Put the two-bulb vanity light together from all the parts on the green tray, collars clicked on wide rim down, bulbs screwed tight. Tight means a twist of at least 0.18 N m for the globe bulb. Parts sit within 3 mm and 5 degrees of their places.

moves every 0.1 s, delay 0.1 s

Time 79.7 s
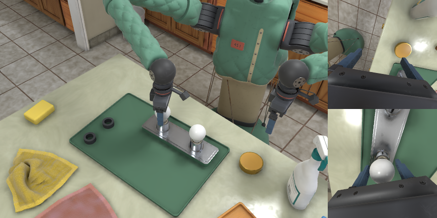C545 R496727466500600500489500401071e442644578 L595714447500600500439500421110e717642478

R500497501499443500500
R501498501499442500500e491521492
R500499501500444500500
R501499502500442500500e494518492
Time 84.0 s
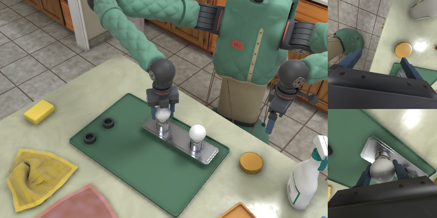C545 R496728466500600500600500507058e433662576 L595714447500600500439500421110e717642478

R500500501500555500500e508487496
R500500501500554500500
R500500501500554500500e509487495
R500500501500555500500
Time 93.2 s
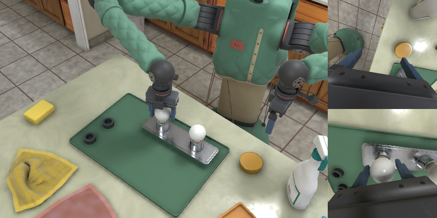C545 R496729466500600500598500479071e434659576 L595715447500600500439500421110e717643478

R501499501500444500500e497516492
R500499501500444500500
R500498501500443500500e498514492
R500499501500444500500
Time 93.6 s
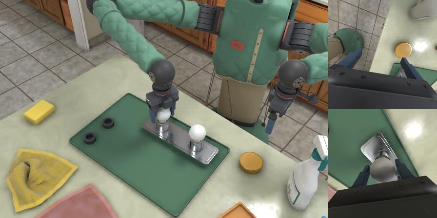C545 R496729466500600500582500557071e432666575 L595715447500600500439500421110e717643478

R501498501500443500500e498514492
R500499502500444500500
R500499501500442500500e498514493
R501499501500443500500
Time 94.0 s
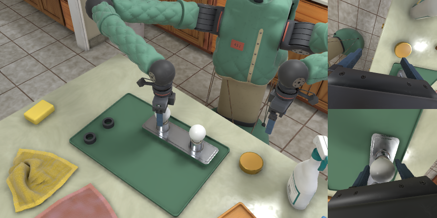C545 R496729466500600500512500599071e431671575 L595715447500600500439500421110e717643478

R501499501500444500500e499513493
R501499501500443500500
R500499501500446500500e499512493
R500498501500467500500
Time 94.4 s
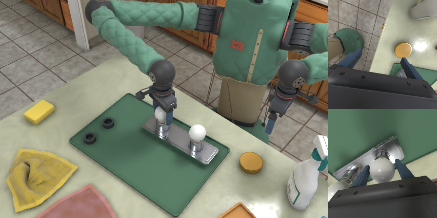C545 R496729466500600500435500576071e429676574 L595715447500600500439500421110e717643478

R500498501500487500500
hold
R501499501500500500469
hold
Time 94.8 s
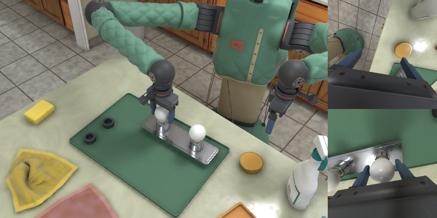C545 R496729466500600500421500561071e429677573 L595715447500600500439500421110e717642478

hold
hold
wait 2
R500499501500521500500
R500499501500542500500e503495497
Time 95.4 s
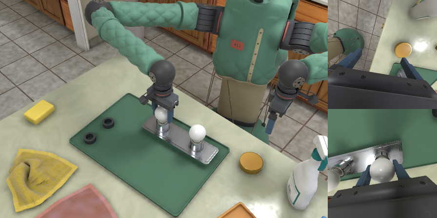C545 R496729466500600500421499561058e429677573 L595715447500600500439500421110e717642478

R500499501500551500500
R500500501500551500500e504492497
R500500501500551500500
R500500501500551500500
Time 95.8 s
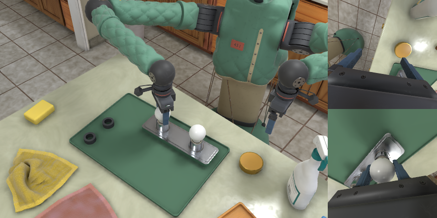C545 R496729466500600500476500597058e430673574 L595714447500600500439500421110e717643478

R500501501500551500500e504493497
R500501501500552500500
R500501501500552500500e505491496
R500502501500552500500
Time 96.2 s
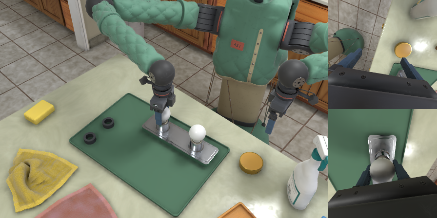C545 R496729466500600500549500587058e431669575 L595715447500600500439500421110e717643478

R500502501500551500500e505491497
R500502501500551500500
R500503501500551500500
R500503501500552500500e506491495
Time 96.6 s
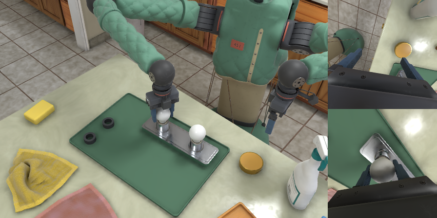C545 R496729466500600500595500530058e433664576 L595715447500600500439500421110e717643478

R500503501501551500500
R500504501501552500500e508489494
R500504501500551500500e508489495
R500504501500552500500e508489495
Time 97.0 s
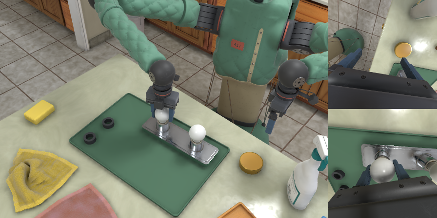C545 R496729466500600500590500457058e435659576 L595715447500600500439500421110e717643478

R500505501501552500500e508490494
R500505501500551500500e508490494
R500505501500546500500e508491494
R500505501500538500500e507493494
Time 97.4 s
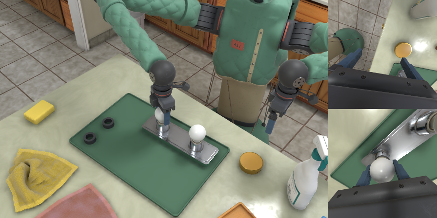C545 R496729466500600499535500406058e438653577 L595714447500600500439500421110e717643478

R500505501500529499500e505496494
R500505501500520499500
R500505501500513500500
R500505501500509500500
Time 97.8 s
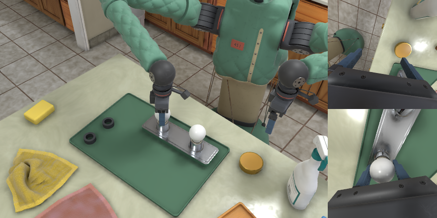C545 R496729466500600500492500400058e440649577 L595714447500600500439500421110e717643478

hold
R500505501500502500500
R500499501500500500500
hold
